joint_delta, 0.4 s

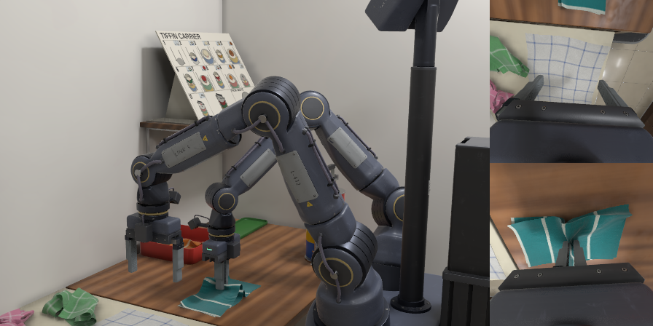R joints -35 53 -1 92 -21 49 51, 434 51 32, 0 0 -100, -2 -100 0, 9. L joints 2 19 -7 97 -20 62 -90, 450 311 147, 0 0 -100, -100 1 0, 108. Torso joints 466. Base. Camera -327 1354 625, 46 -87 -18, -88 -47 1

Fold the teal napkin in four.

R495468506492509540493496 L500500500500500500500500 B500500500
